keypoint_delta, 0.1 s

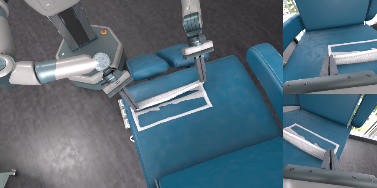R -75 754 217, 48 67 -56, -76 0 -65, 4. L 246 751 351, 25 64 -73, -95 0 -32, 2. Camera 1472, -6 93 35, 100 6 0

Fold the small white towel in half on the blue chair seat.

R492527522500493491506493498 L493522525502501502493501498
